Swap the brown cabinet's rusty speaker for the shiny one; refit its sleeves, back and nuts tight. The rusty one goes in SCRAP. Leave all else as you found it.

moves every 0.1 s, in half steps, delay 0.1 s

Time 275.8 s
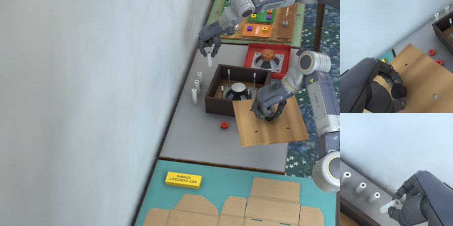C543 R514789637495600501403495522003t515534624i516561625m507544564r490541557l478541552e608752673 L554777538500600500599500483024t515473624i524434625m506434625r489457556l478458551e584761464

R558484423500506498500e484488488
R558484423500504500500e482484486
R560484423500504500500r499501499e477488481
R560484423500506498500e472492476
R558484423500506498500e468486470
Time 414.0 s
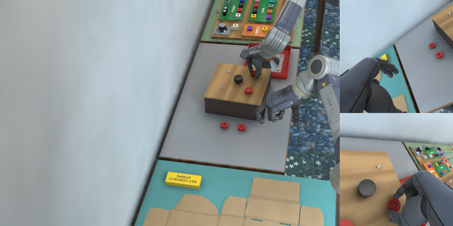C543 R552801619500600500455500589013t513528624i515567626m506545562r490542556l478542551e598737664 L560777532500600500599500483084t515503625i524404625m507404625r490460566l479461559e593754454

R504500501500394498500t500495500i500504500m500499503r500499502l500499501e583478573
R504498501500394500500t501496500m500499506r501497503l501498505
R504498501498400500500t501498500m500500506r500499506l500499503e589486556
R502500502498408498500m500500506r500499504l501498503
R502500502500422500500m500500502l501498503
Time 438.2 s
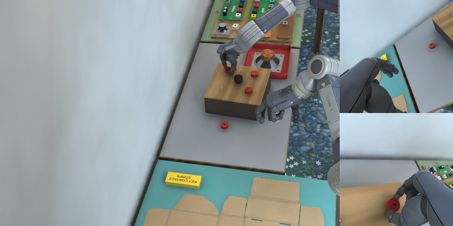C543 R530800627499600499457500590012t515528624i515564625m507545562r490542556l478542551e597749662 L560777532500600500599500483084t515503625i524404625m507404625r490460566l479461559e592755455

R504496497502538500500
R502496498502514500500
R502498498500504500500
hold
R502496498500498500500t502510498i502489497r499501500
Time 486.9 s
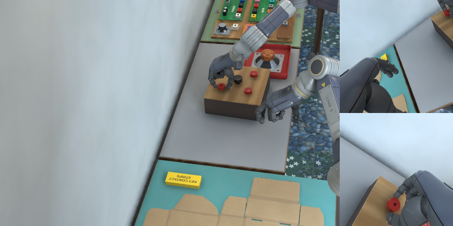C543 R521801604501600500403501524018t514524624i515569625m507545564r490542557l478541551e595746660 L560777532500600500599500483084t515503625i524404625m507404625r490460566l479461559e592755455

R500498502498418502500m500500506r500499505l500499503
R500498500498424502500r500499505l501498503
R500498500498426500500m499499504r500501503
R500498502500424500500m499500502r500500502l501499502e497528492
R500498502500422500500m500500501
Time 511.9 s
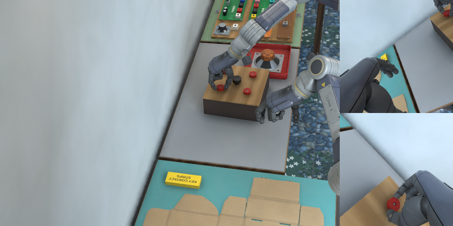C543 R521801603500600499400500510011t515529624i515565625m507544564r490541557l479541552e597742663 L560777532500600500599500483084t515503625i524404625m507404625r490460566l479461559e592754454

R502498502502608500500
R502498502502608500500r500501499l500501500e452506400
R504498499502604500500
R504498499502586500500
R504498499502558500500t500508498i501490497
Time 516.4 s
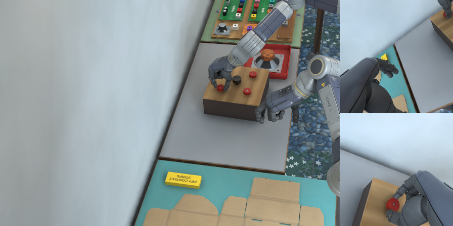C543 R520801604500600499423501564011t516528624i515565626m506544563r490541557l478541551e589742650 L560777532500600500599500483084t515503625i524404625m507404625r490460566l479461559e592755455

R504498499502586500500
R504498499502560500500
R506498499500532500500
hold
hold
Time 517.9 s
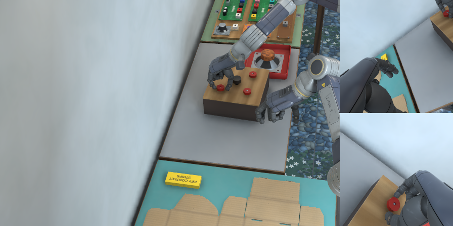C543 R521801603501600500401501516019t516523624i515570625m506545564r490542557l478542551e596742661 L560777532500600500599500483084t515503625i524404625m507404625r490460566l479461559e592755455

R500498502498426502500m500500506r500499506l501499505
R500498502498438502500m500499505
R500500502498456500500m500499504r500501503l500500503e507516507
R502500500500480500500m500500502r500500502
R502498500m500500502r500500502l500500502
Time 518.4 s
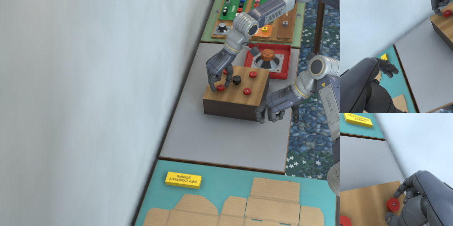C543 R521801603500600499411500454020t516522624i515572625m506543572r490541564l478539557e602746668 L560777532500600500599500483084t515503625i524404625m507404625r490460566l479461559e592755455

hold
Rt500504501i500495500r500500501l501500501
hold
Rt500504500i500494500
Rt499506500i500495500
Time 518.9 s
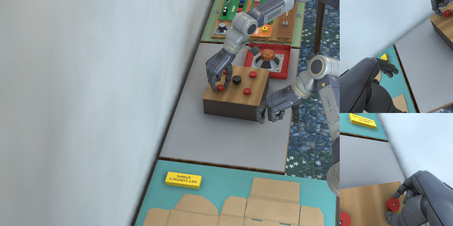C543 R521801603500600500412500452016t516525625i515568626m506543574r490540566l479539560e602745668 L560777532500600500599500483084t515503625i524404625m507404625r490460566l479461559e592755455

Rt500505499i501495499
Rt500511497i501489497m500500498r500500498l500500498
Rt501517494i502483494m500500497r500500497
Rt502517494i503482494m500500497r500500497l501500497
R502498500500508500500t502518495i503482494m500500497r500500497
R502498500500522500500m500500497r500500497l501501498
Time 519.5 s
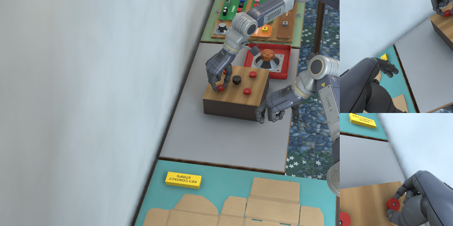C543 R520801603500600500412500453010t515529624i516564625m507543571r490540563l479539557e602745668 L560777532500600500599500483084t515503625i524404625m507404625r490460566l479461559e592755455

R504498499500542500500m500500497r500500497l500500498e493500491 Le500500502
R504498499500564500500m500500497r500500497l500500498e483506482 Le500500502
R502498500500578500500
R502498500500580500500m500500497r500501497l500501498
R502498500500580500500e458488445
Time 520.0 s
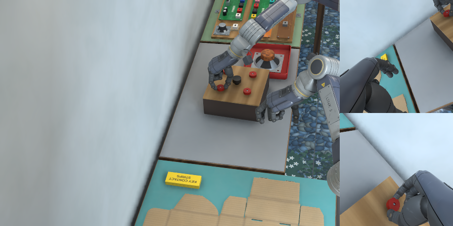C543 R521801603500600500400500505009t515529624i515565625m507543567r490540559l479540554e599744665 L560777532500600500599500483084t515503625i524404625m507404625r490460566l479461559e592755455

R502498500502582500500
R502498502502580500500m500501498r499501499l500501499
R502498502500580500500e462500431
R502498502500580500500e463492424
R502498500502578500500m500501499r500501499l500501499
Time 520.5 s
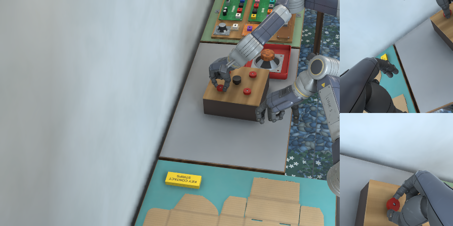C543 R520801603500600499432500573010t515529624i515564625m507544563r490542557l478541552e588743649 L560777532500600500599500483084t515503625i524404625m507404625r490460566l479461559e592755455

R502498500500574500500e476502427
R504498501500566500500
R504498501500546500500
R504498499500520500500
Rt505517495i503483495r500501500
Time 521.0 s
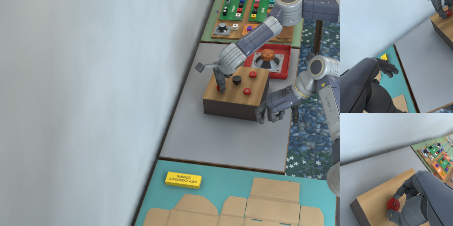C543 R520801603500600500482500598010t514529624i515565625m507545563r490543556l478542551e582744631 L560777532500600500599500483084t515503625i524404625m507404625r490460566l479461559e592755455

R504498501
hold
R502498502500492500500t502509498i500491498
R502498502500476500500t499500500i499500500
R502498502500460500500t499499500i500501500
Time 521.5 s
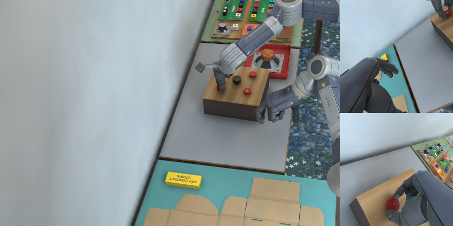C543 R521801603500600500478500597011t515529624i516565626m507545563r490543556l478542551e582744631 L560777532500600500599500483084t515503625i524404625m507404625r490460566l479461559e592755455

R502500502500444500500t499497500i500502500r500499500e513490551
R502500502500434500500t499496500i500503500
R502498502500432500500t500494500i500505500m500499503r500499502l500499501
R502498502498436500500t501509498i500491498m499498511r500498509l501497508e527494561
R502498502498442500500t502518496i501483496m500499507r500499506l501498506
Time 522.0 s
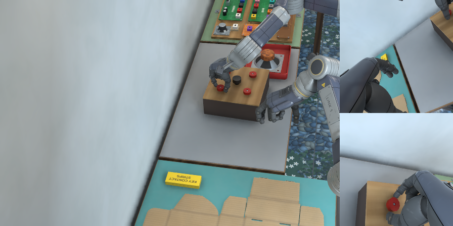C543 R521801603500600500428500570019t514524624i516570626m507544565r490542557l478541552e587742645 L560777532500600500599500483084t515503625i524404625m507404625r490460566l479461559e592755455

R504500501500466500500t501503500i500497500m500500507r500499507l501499506
R502498500500504500500t500503500i501496499r500500503
R502500500500534500500t500509498i502488497m499500500r500500499l500500499
R502500500500548500500t500517495i502482494m500500497e480500456
R502500500500558500500i502483494r500500497l501500497
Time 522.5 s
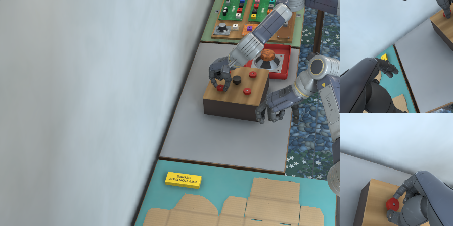C543 R521801603500600500426500567011t514529624i516565625m506543572r490541564l479539558e589742650 L560777532500600500599500483084t515503625i524404625m507404625r490460566l479461559e592755455

R502500502500570500500t504518495i503481494m500500497r500500497l501501498
R504498501500572500500i503482494m500500497l501501498
R504498501500566500500m500500497r500500497l500500498e483504436
R504500501500546500500
R506498499500520500500t508519494m500500497r500501497l500500498
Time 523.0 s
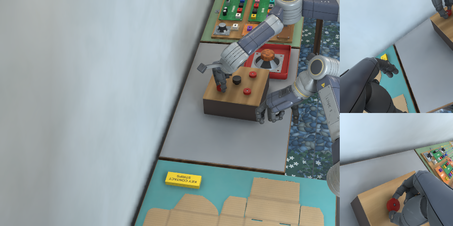C543 R520801604500600500477500597010t509529624i517565625m506544567r490541560l479540554e583744633 L560777532500600500599500483084t515503625i524404625m507404625r490460566l479461559e592755455

R504498499500506500500t510519494m500500497l500501498
hold
Rm500501498r499501498l500501498
Rt505509498i501491498m500500499r500500499l500500499
Rt499500500i500499500m500500501r500500501l500499501
R500496500t500499500i500501500
Rt500497500i500502500r500500501
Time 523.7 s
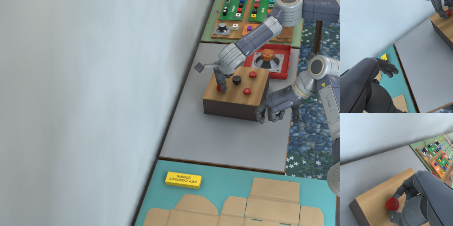C543 R521801603500600500483500598011t510529624i516566625m507544564r490541557l478541552e582744630 L560777532500600500599500483084t515503625i524404625m507404625r490460566l479461559e592755455

R502490502t501497500i500503500
R504480501t502493500i500506500m500499503r500500502l501500502
R509464507500496500500t503492500i500507500m500499504r500499503l500500502
R518448516500488500500t503486501i499514500m500500506r500498503l500500503
R533448534500474500500t503480501i499520500m500500505r500498503l500500503
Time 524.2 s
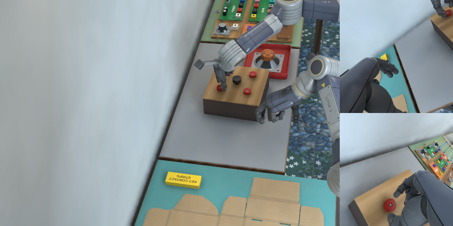C543 R521796604500600500481500598022t511521624i516573626m506543568r490541560l479540554e582742631 L560777532500600500599500483084t515503625i524404625m507404625r490460566l479461559e592755455

R552460551500458500500t502476500i499524499m500501504r500499503e539470606
R565470564498446500500t501477498i500521498l500500502e558472623
R574472568500442500500t501486498m500500502r500500502l500500502e576478627
R576472568500442498500e592484620
R576472568500440498500r500501502l501499502e609486612
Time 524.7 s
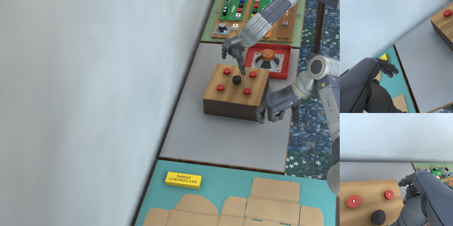C543 R535785618499600500444500583070t514489623i515605624m506544574r490539564l478540558e595734660 L560777532500600500599500483084t515503625i524404625m507404625r490460566l479461559e592755455

R576472568500440500500e625492602
R576470568500440500500e642504591
R574472566500444500500e645514571
R565476560500450498500
R551480547500460498500
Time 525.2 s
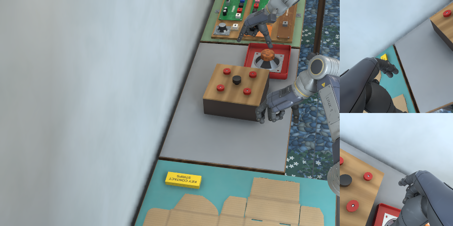C543 R556778636499600500408499539071t515488623i515606624m506543574r491540566l479539560e632733687 L560777532500600500599500483084t515503625i524404625m507404625r490460566l479461559e592755455

R535488531500472498500
R519494518500484500500
R507496507500494500500
hold
hold
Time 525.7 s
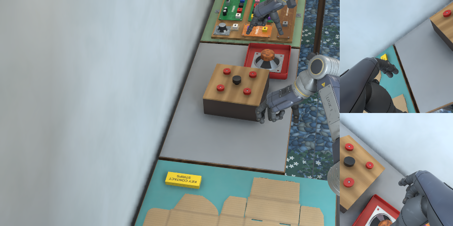C543 R564774644500600499401500516071t515488623i515606624m506543574r491540566l479539560e649738691 L560777532500600500599500483084t515503625i524404625m507404625r490460566l479461559e592755455

hold
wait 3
R502500498
hold
hold
hold
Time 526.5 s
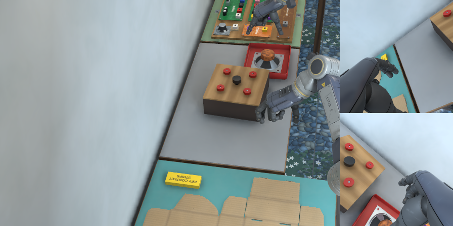C543 R564775644500600500401500517071t515488623i515606624m506543574r491540566l479539560e649738691 L560777532500600500599500483084t515503625i524404625m507404625r490460566l479461559e592755455

hold
hold
hold
hold
hold
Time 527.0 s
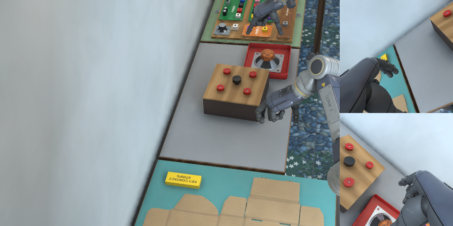C543 R564775644500600500401500517071t515488623i515606624m506543574r491540566l479539560e649738691 L560777532500600500599500483084t515503625i524404625m507404625r490460566l479461559e592755455

done
